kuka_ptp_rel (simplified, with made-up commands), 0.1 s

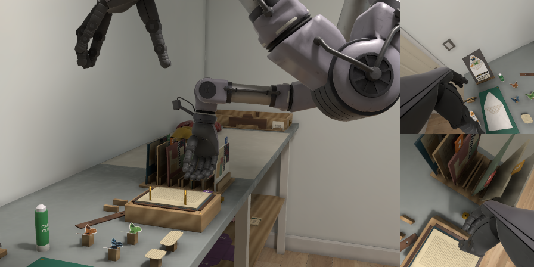R joints 5 5 89 13 -88 112, 462 -260 91, 30 66 -68, -23 -64 -73, 21, tips 15 29 125, 22 65 125, 5 64 125, -12 65 122, -32 66 109. L joints 26 16 116 -164 104 -172, 527 210 393, 0 -1 -100, -100 0 0, 96, tips 15 12 123, 26 -105 124, 5 -106 125, -16 -106 122, -40 -102 103. Torso joints 714. Base. Camera 387 899 407, 4 -98 -18, -100 -4 1

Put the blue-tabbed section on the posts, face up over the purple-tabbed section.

R: PTP_REL {A1 -0.98, A2 0.29, A3 4.49, A4 -1.33, A5 -1.45, A6 -5.10}
L: PTP_REL {A1 -0.06, A2 -0.04, A3 0.06, A4 -0.03, A5 0.02, A6 0.01}
